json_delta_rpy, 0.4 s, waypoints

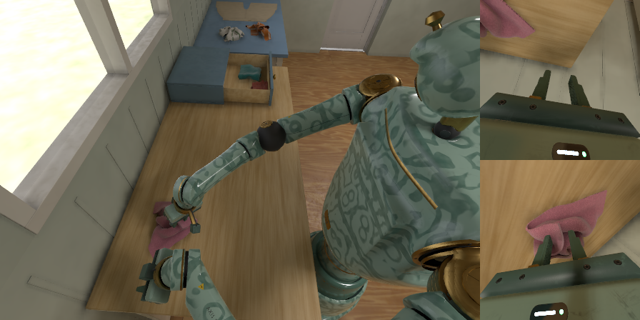R 628 3 64, 32 2 -95, 66 72 23, 32. L 656 205 136, 65 -1 -76, 1 100 -1, 36. Base. Camera 407 328 813, 4 -63 -77, -100 -8 2

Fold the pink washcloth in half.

{"right": {"position": {"x": 7.0, "y": 1.1, "z": -21.5}, "rotation": {"roll": -0.1, "pitch": -0.5, "yaw": 0.0}}, "left": {"rotation": {"roll": -0.1, "pitch": 0.0, "yaw": 0.0}}, "base": {"forward": 0.1, "left": 0.1, "turn_left": 0.0}}
